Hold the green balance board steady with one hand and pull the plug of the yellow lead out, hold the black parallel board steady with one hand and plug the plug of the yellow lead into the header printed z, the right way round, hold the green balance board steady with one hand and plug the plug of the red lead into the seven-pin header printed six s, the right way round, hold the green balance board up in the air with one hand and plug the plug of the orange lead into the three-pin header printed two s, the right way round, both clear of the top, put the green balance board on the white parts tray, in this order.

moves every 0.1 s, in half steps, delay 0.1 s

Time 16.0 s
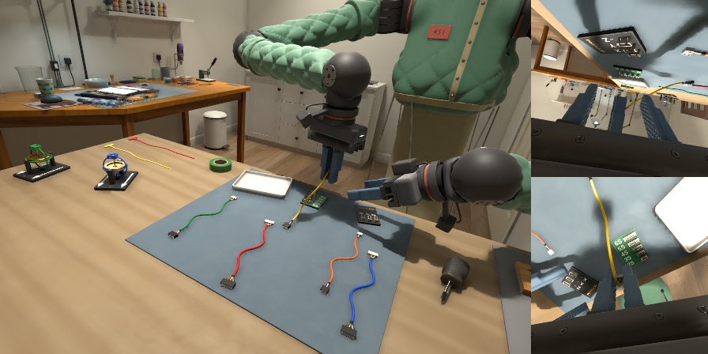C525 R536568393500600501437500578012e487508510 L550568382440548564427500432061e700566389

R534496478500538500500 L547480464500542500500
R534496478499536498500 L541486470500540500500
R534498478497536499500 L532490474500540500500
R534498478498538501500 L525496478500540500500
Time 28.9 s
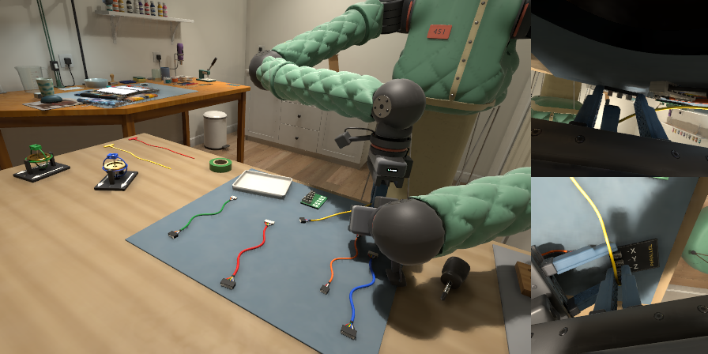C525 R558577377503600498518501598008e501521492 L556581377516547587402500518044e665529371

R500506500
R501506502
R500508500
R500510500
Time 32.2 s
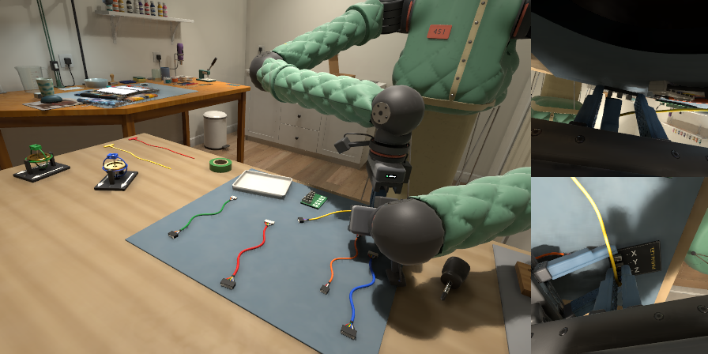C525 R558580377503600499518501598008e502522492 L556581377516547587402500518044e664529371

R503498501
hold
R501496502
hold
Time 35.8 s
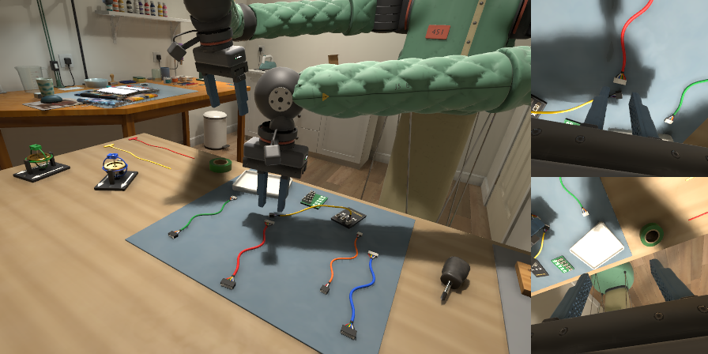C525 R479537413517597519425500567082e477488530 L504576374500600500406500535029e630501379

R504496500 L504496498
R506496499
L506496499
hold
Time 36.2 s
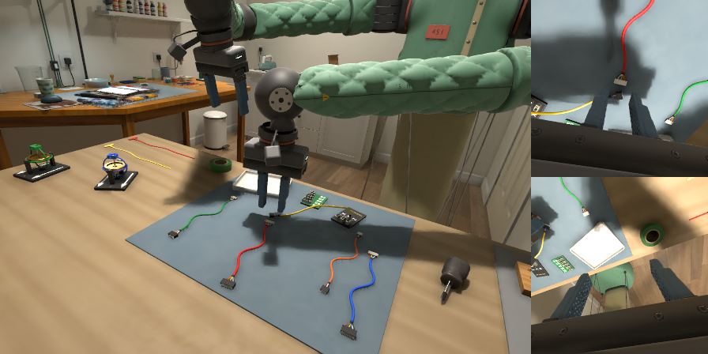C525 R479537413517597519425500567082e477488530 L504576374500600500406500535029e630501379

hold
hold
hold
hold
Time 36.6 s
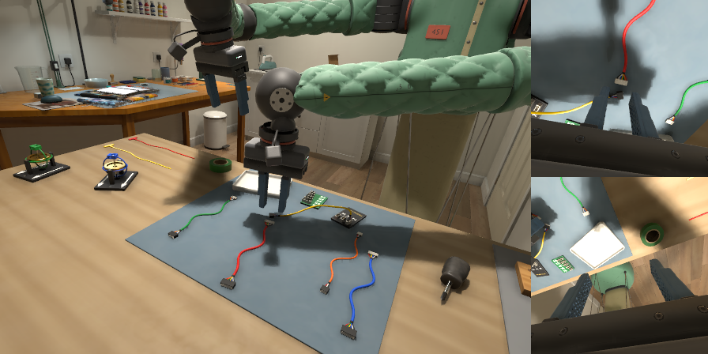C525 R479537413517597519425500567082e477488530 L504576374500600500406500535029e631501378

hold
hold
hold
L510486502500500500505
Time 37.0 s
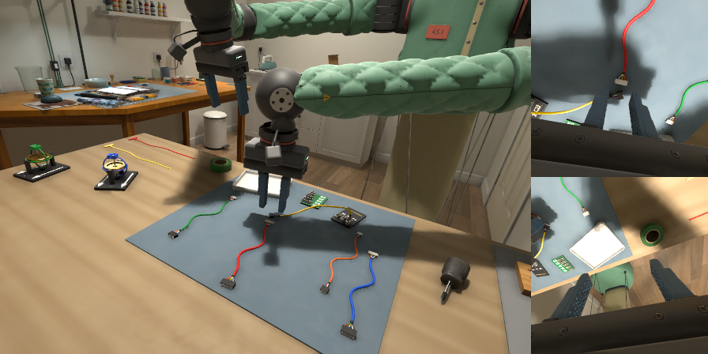C525 R479537413517597519425500567082e477488530 L504576374500600500406500535029e631501378

L521476505500500500513
L542462507498504501500
L562456511500510500511
R504496500 L588466513500520500500
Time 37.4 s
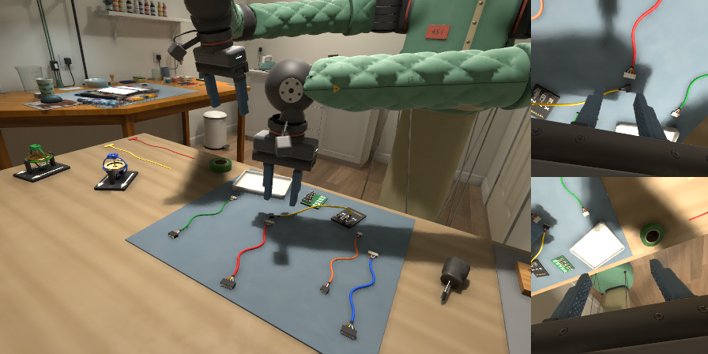C525 R479537413517597519425500567082e477488530 L510571375500600500407500537051e635499375

L601486517500532500510e575502458
L609500518500538500500e581502460
L607502519502538499500
L604504518502536499500
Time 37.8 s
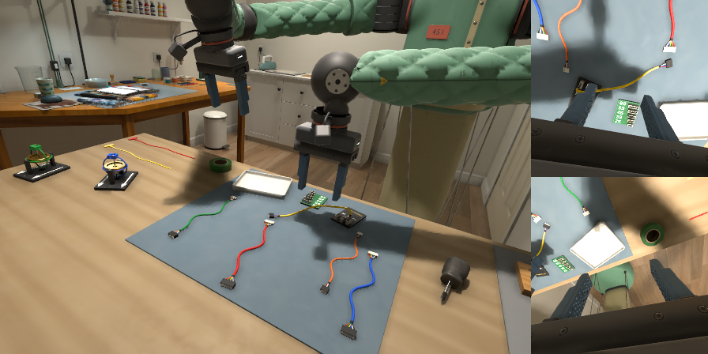C525 R479537413517597519425500567082e477488530 L530568378499600499417500556063e653497365

L594502516502534499500
R503496501 L572500512500526500500
L545500508499516498500
R501496502 L522500504
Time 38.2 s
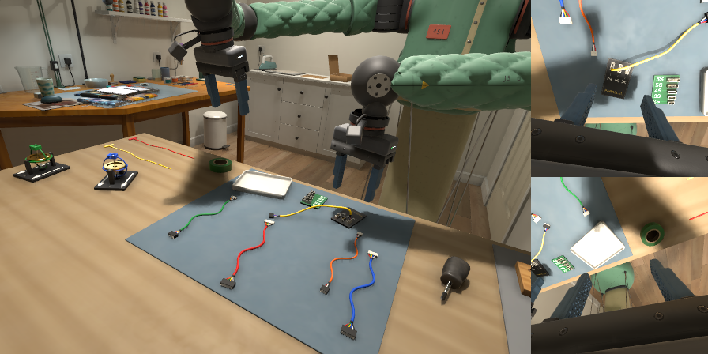C525 R479537413517597519425500567082e477488530 L546569381499600499431500572063e670498359

L508498503502502499500
hold
hold
R504496500 L504506500
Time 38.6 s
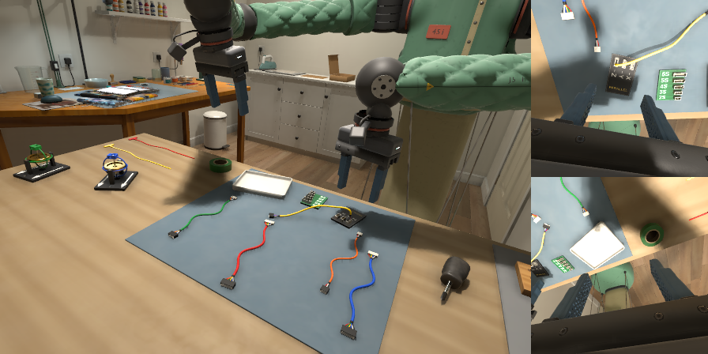C525 R479537413517597519425500567082e477488530 L548569381500600500432500574063e672498358

L503518501500498500495e483510507
L502536499
R503496501 L500544500500498500500
L501546502500498500500
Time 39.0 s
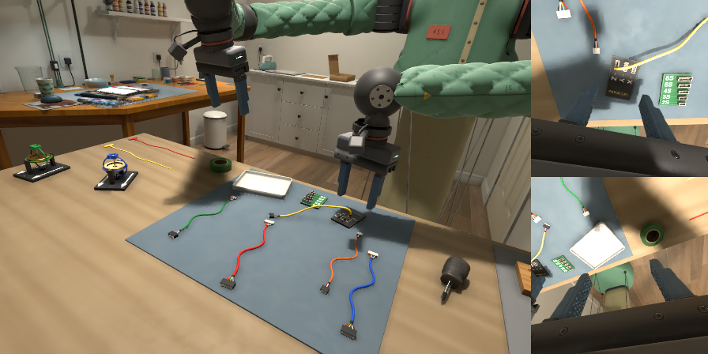C525 R479537413517597519425500567082e477488530 L548575381500600500432500573058e671499359

L501536502
L502522499
L503514501
L503506501
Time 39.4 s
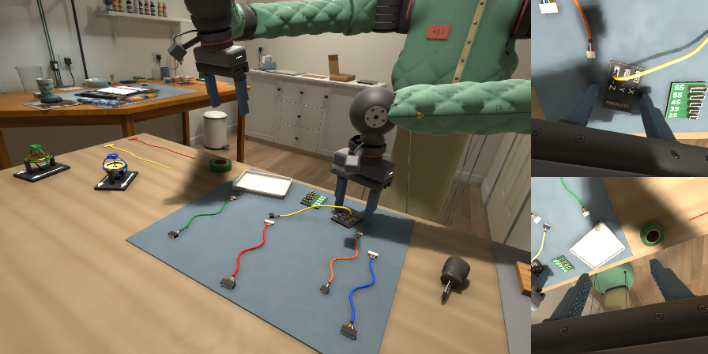C525 R479537413517597519425500567082e477488530 L547582381500600500431500572058e671504360

L503504501
hold
hold
L501496502500500500460
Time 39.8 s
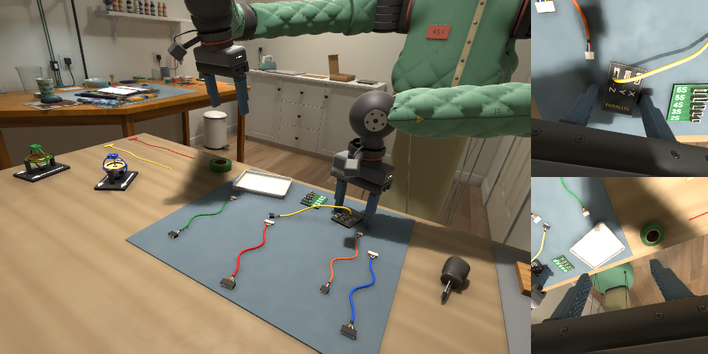C525 R479537413517597519425500567082e477488530 L547583381500600500431500572058e671505360

L501496502500500500460
L503496501500500500460
L503498501500500500460
L503498501500500500490
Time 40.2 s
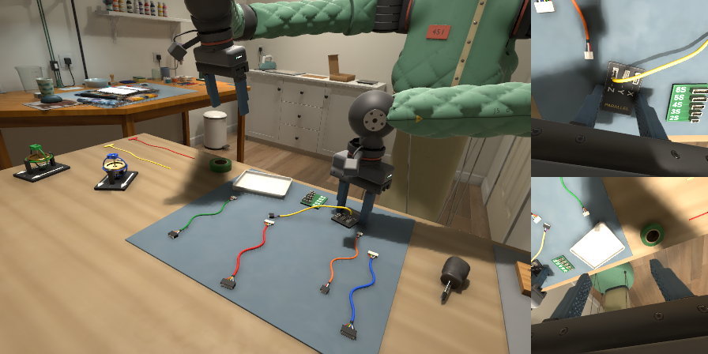C525 R479537413517597519425500567082e477488530 L547583381500600500431500572044e670504360

L503496501500500500490
L503498501500500500490
hold
hold
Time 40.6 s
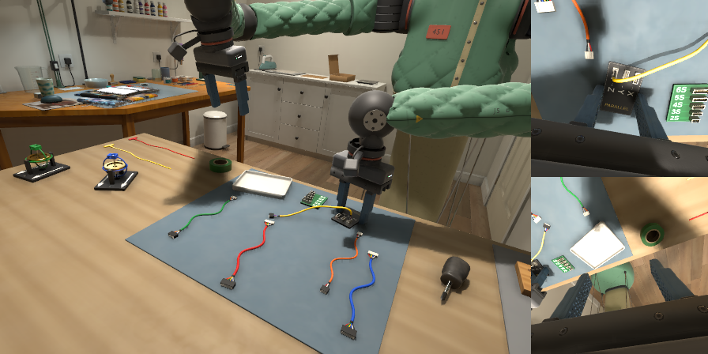C525 R479537413517597519425500567082e477488530 L547583381500600500431500572044e670505360

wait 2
L508492503500492500500
L514488506500482500500
L523490509500472500500e506502499
L528494510500464500500
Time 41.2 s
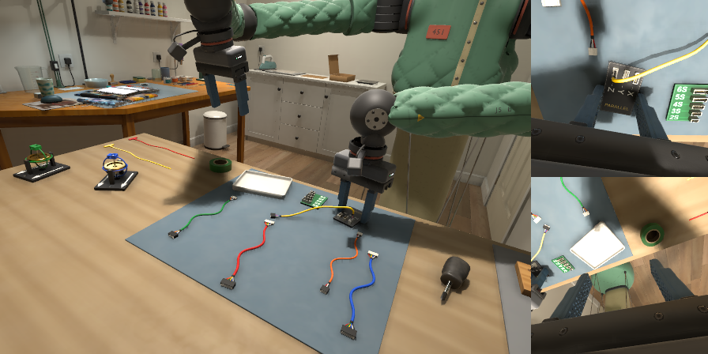C525 R479537413517597519425500567082e477488530 L548583382500600500427500568044e672505360

L532496510500462500500
L533498512500462500500
L528498510500468500500
L521500509500474500500
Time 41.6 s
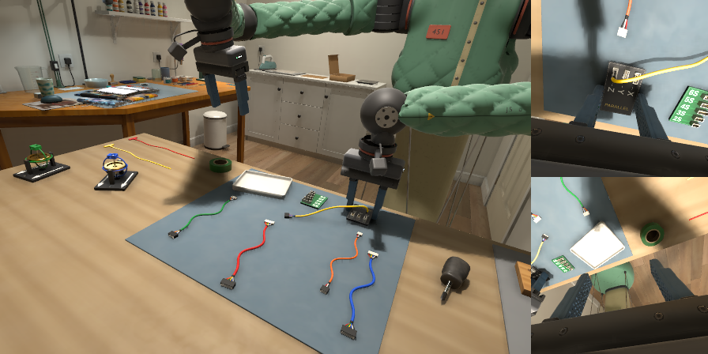C525 R479537413517597519425500567082e477488530 L554582384500600500412500547044e677505359

L514504506500482500500
L509504504500490500500
L505502502
hold
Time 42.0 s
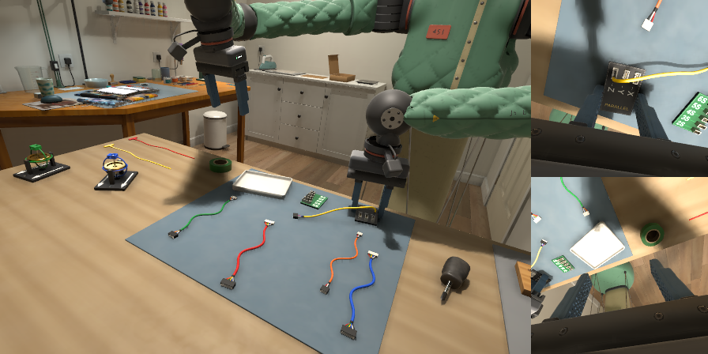C525 R479537413517597519425500567082e477488530 L557583385500600500406500534044e679507359

hold
L503498501500500500513
hold
L503496501
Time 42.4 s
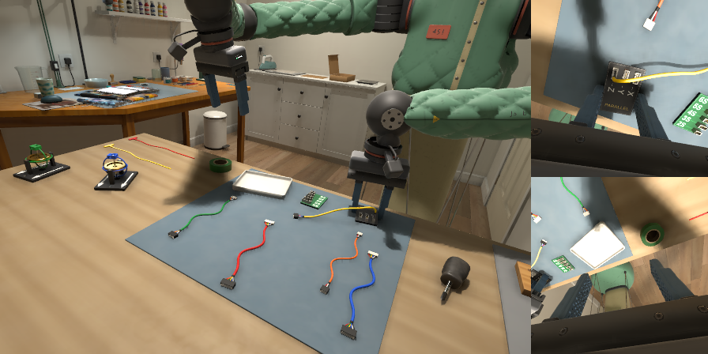C525 R479537413517597519425500567082e477488530 L557583385500600500406500534044e679507359

hold
hold
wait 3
L503484501
R504496500502502499500 L503470501
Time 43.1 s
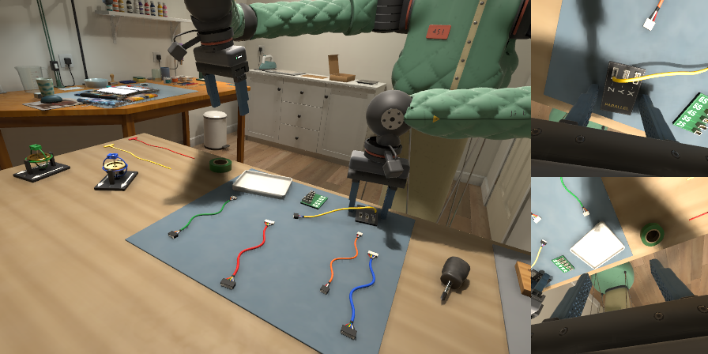C525 R479537413517597519425500567082e477488530 L557583385500600500406500534057e679507359

L502452499e489478497
L501440502
L498432501
L488436499500500500472
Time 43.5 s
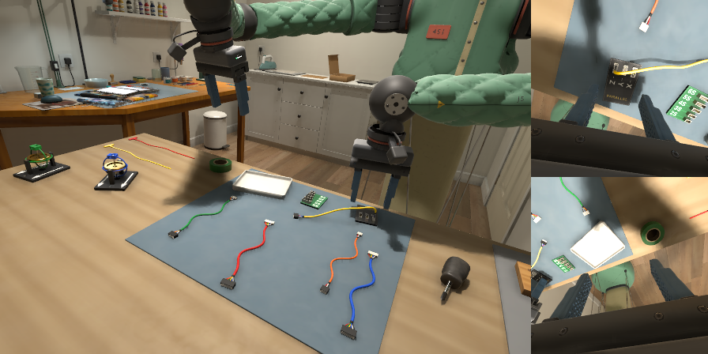C525 R479537413518596519426500567082e478488530 L557575385500600500406500534057e679503357

L459456490
L426476484500502500500
L404492480e402498529
L396498478500502500500e392500536
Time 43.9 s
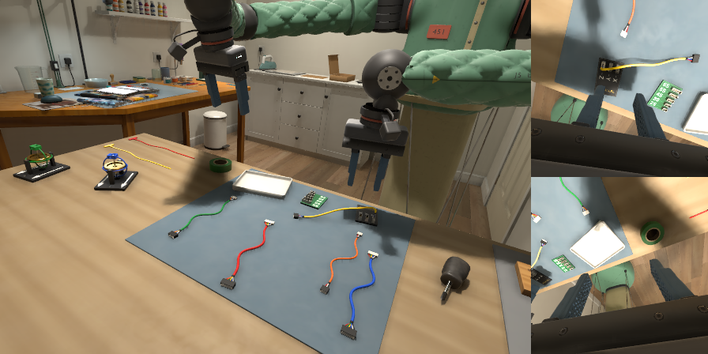C525 R479537413518597519426500567082e478488530 L549566383500600500406500535030e672499358

R504496503 L393504477e392504543
L391506478499504503500e386508550
L394508479
R504494500 L394512479
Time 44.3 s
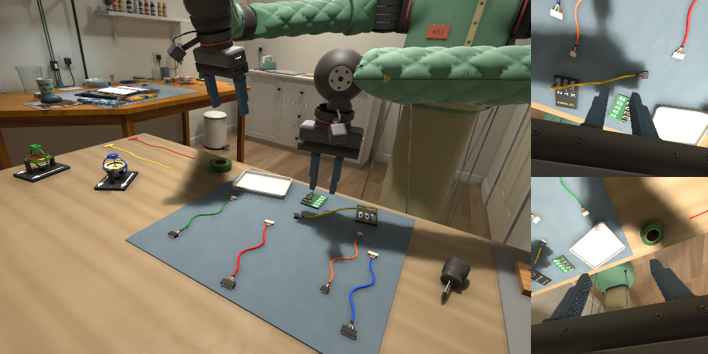C525 R479537413518596519426500567082e477488530 L526567378501600501407501536029e652498365

L408520480498502501500
L424526483
L457530491
R504496500 L487528496
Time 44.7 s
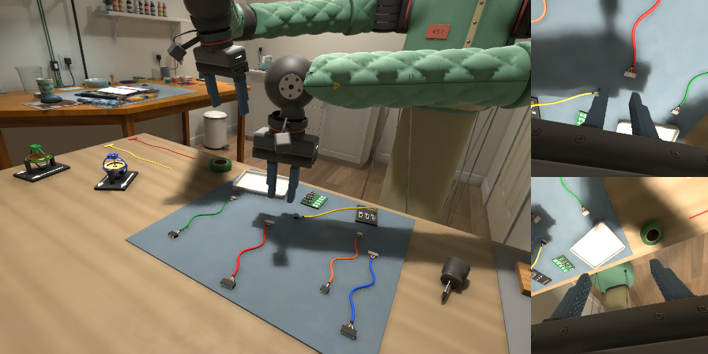C525 R479537413518596519426500567082e477488529 L506571374501600501407501537029e633500377

L504518498
hold
hold
hold
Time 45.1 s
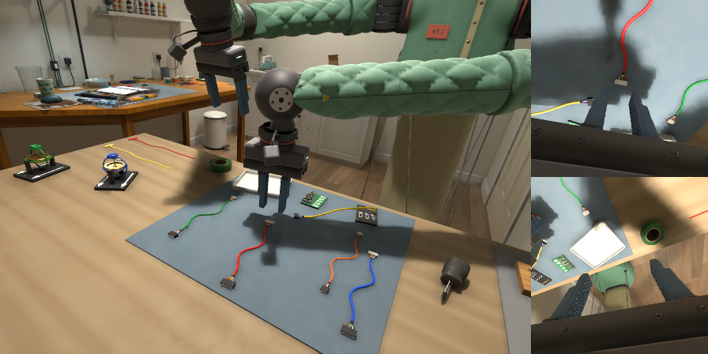C525 R479537413518597519426500567082e477488530 L504576373500600500407500537029e631502379

L503504501
L502512499e481510519
L502522499e480516522
R503496501 L503524501e478518523
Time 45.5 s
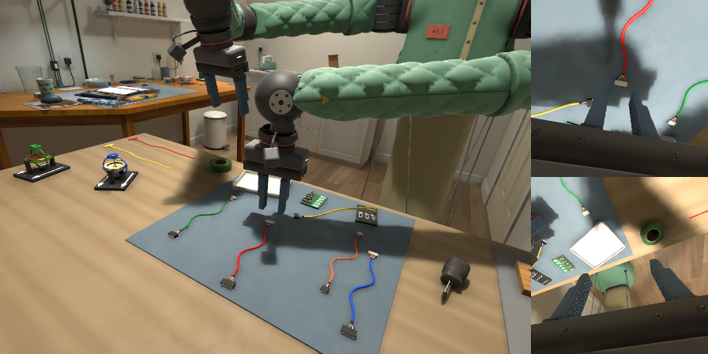C525 R479537413518596519426500567082e478488529 L504577374500600500407500537029e630503379

L504522503
L503514501
L503510501
L503508501
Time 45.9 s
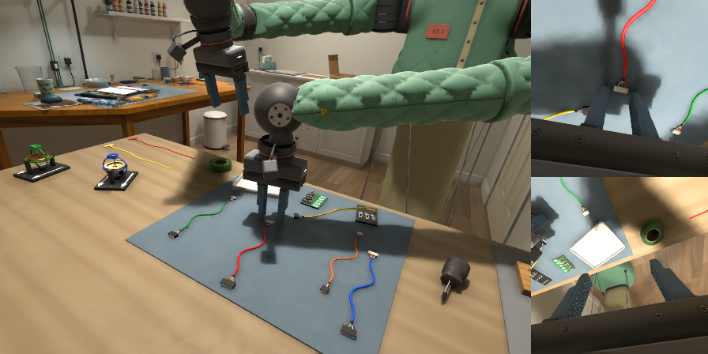C525 R479537413518596519426500567082e477488529 L504582373500600500407500537029e630504380

hold
hold
L503498501501498502471
hold
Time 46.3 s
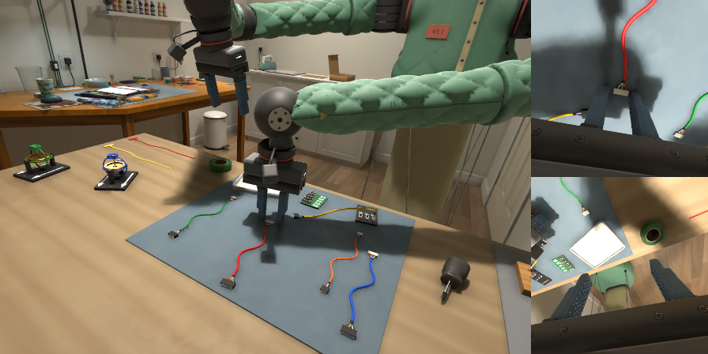C525 R479537413518597519426500567082e477488530 L504583373500600500407500537029e630505380

L503498501500500500500
hold
hold
hold
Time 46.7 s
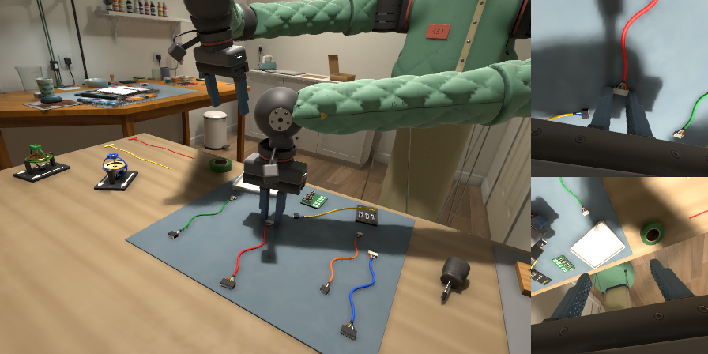C525 R479537413518597519426500567082e477488529 L504583373500600500407500537019e630505380

L503488501
L504476503
L512462505496502505500
L521458509490502507500
L538462512481504512500e536482470
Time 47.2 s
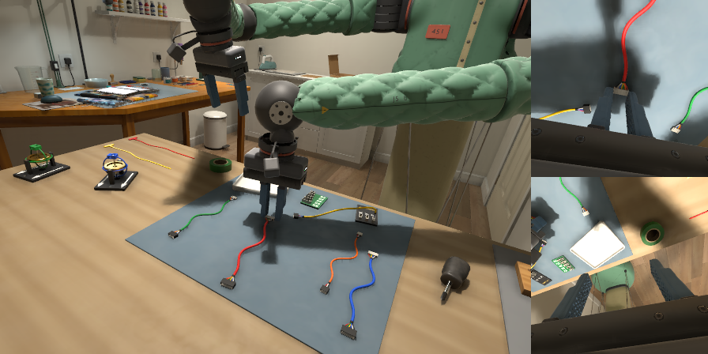C525 R479537413518596519426500567082e478488529 L504580374499600499407499537019e632504379

L549468520474508516500
L554472521471508518500
L551476523470508520500
L543476522468508521500
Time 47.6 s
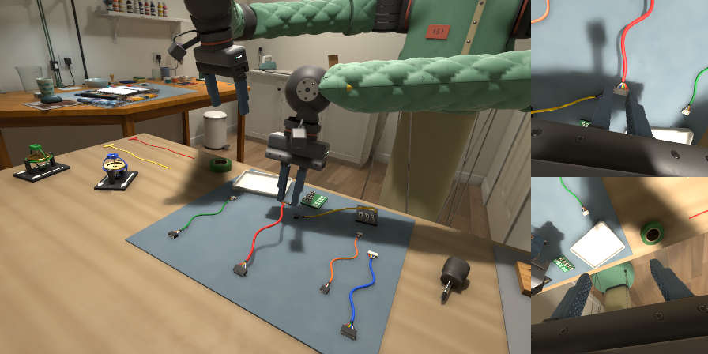C525 R479537413518597519426500567082e477488530 L513573377488598482409497542019e644499369

L538476521467510519500e533486481
L533476521469508518500e522484486
R504496500 L531478520469508518500
R515496494 L527478517470508520500
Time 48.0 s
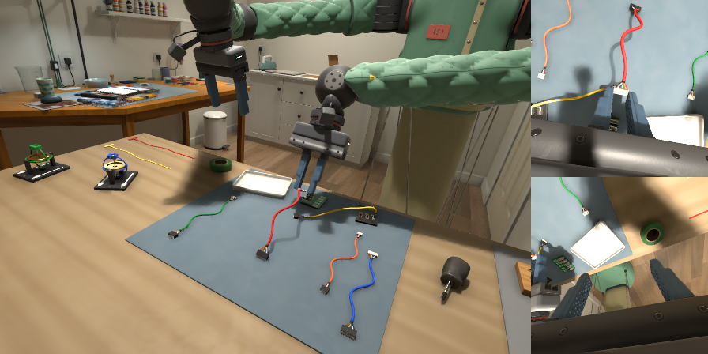C525 R479537413518596519426500567082e477488530 L521569381473588462413494548019e654494364

R528496485 L524480517468508521500
R551496469 L520480517467508519500
R572496456 L516480518467508519500e500502500
R589498447 L514480518467508519500e498502501
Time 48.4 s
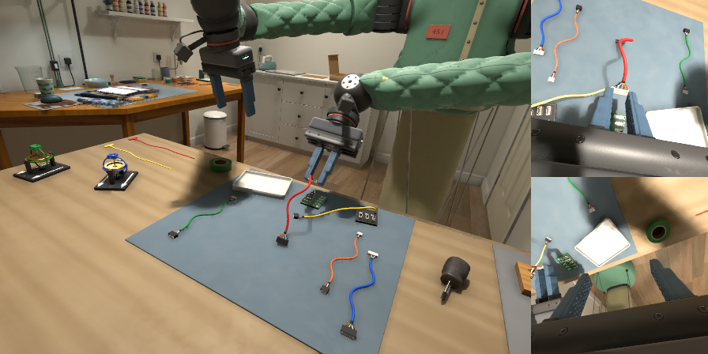C525 R484537410518597519426500567082e478489526 L525565385459573446417494555019e659494362

R596498443 L511482517470510520500e497510504
R601496438 L507482517468510521500e492514506
R599498439 L502482517468508521500e486512507
R591500446 L495484516467508519500e479514511
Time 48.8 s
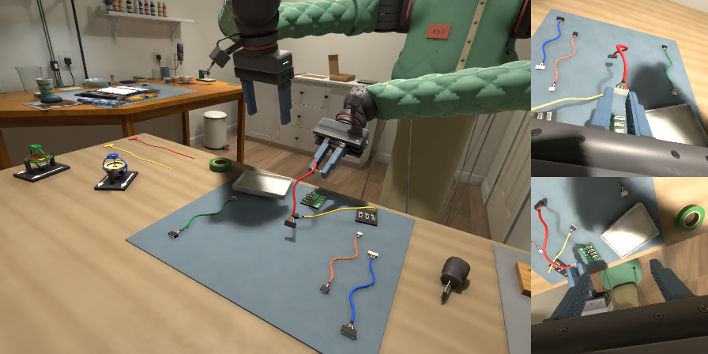C525 R503537398518596519426500567082e482490514 L527562388446553435421495561019e659493362

R582506455 L490486516467508519500e477516512
R559516471 L490488512474506516500e480518513
R541530488 L494492510481504512500e485516510
R521536501498500501500 Le491506505
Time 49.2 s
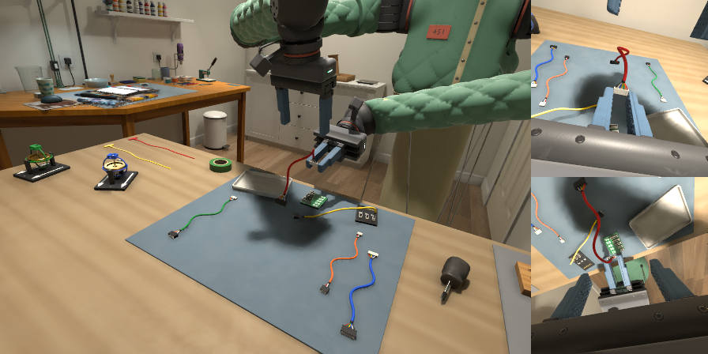C525 R519539389518596520426500567082e487493503 L525560391437531429425499566019e655495363

R515540508 L502496504497502504500
R511534508
R508526507
R505514504
